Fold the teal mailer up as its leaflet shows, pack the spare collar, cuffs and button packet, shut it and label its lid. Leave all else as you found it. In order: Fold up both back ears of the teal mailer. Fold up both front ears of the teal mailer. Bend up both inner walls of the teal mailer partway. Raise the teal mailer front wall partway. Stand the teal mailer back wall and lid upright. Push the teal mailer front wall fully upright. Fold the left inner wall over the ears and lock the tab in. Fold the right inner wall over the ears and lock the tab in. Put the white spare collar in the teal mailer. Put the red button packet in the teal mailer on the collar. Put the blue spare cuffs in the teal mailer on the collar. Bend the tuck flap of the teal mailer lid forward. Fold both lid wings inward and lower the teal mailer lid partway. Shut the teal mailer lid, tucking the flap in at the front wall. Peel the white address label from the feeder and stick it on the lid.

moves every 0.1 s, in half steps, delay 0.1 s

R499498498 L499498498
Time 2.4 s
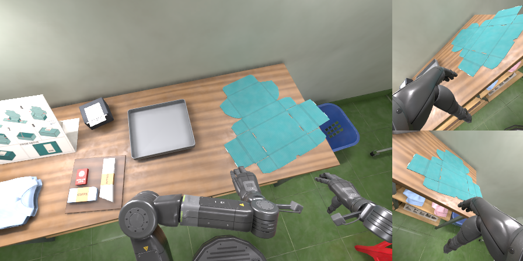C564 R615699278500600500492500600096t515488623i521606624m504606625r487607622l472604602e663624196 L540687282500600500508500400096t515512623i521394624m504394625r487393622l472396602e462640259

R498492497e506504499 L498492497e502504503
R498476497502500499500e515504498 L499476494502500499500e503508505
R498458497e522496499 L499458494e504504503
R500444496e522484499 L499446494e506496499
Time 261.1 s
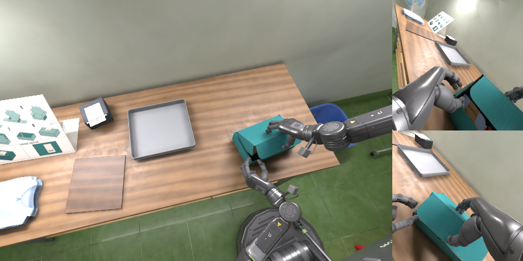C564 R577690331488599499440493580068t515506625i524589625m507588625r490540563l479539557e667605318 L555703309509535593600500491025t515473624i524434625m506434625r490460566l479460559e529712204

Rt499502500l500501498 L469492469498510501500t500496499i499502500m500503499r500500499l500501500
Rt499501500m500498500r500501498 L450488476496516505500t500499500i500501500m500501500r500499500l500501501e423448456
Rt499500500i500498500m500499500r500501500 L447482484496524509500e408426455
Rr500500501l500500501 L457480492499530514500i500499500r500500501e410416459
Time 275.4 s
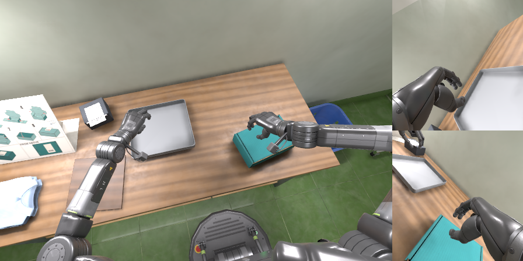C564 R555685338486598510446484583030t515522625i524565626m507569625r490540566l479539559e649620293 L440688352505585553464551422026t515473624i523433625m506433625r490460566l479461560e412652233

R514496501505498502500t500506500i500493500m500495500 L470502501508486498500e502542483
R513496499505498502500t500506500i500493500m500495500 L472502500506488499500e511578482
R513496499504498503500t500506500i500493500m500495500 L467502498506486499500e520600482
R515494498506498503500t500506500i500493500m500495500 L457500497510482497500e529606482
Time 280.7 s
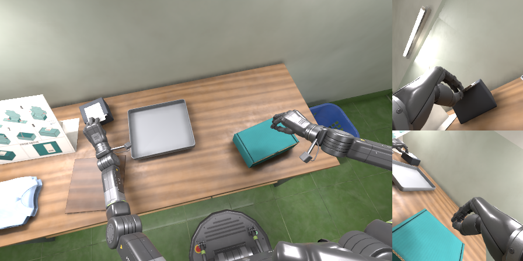C564 R574680340475591532443460572000t515542624i523551625m507551625r490541561l478540555e669635271 L378707364458547578522588459000t515460624i523448626m506448625r490460561l479460555e434689247

L501440497m500505498l500500498
L503428496
L504422495r500499497l500499498
L508414493
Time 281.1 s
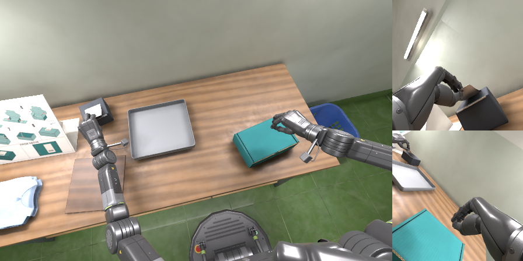C564 R574680340475591532443459572000t515542624i523551625m507551625r490541561l478540555e669635271 L378694364458547578522588459000t515459624i523449625m506448625r490460559l479460553e435691245

L509408488e565538530
L506428485r499499499l500499499e563530534
L498460488
hold
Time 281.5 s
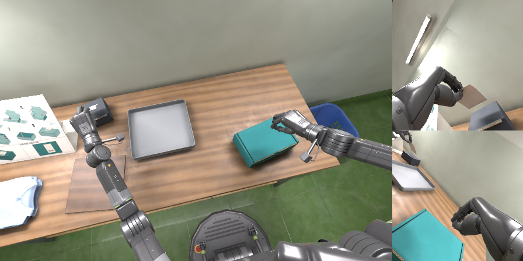C564 R574680340475591532443460572000t515542624i523551625m507551625r490541561l478540555e669635272 L380681362458547578522588458000t515459624i523449625m506448625r490458557l478458551e445696250

L498496497r500498499
hold
hold
Le508500507
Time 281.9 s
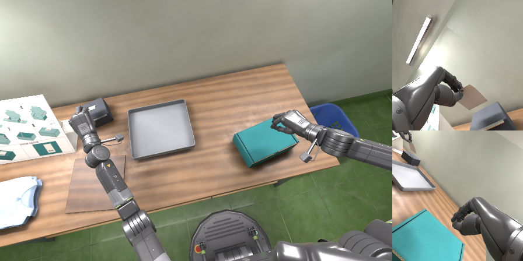C564 R574680340475591532443460572000t515542624i523551625m507551625r490541561l478540555e669635271 L379681362458547578522588459000t515459624i523449625m506448625r490457556l478458551e445697250

Le521502516
Le529502523
Le533502525
Le535498529
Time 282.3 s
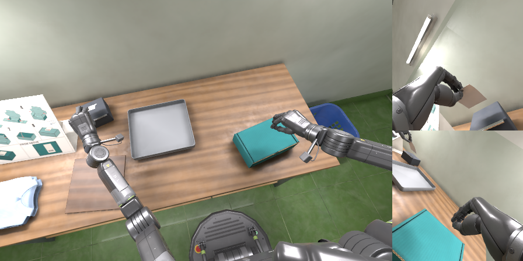C564 R574680340475591532443460572000t515542624i523551625m507551625r490541561l478540555e669635271 L379681362458547578522588459000t515459624i523449625m506448625r490457556l478458551e450697254

L500498488504506500500e519504510
L503500473512514500500e501514486
L502502460519522501500e490518471
L504502454523528503500
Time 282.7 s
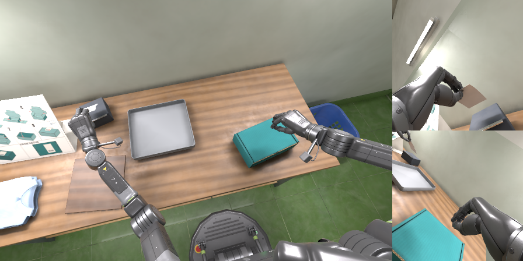C564 R574680340475591532443460572000t515542624i523551625m507551625r490541561l478540555e669635271 L380681358464541584519591463000t515459624i523449625m506448625r490457556l478458551e452699253

L505500451527530503500
L505502449528530505500
L507502448528532505500
L505502449527532503500
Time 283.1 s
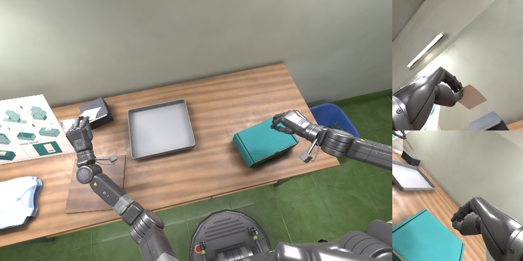C564 R574680340475591532443460572000t515542624i523551625m507551625r490541561l478540555e669635271 L382681349482524595509597477000t515459624i523449625m506448625r490457556l478458551e450700250

L505502449527532503500
L506502450527532503500
L509500451527532503500
L520500450525532504500
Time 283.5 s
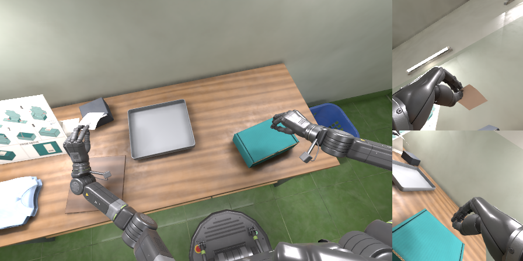C564 R574680340475591532443460572000t515542624i523551625m507551625r490541561l478540555e669635271 L384681339503506600504600494000t515459624i523449625m506448625r490457556l478458551e444697248

L534500451523530503500
L556500466
L576498480501506502500e570564481
L591496490491498500500e595578474
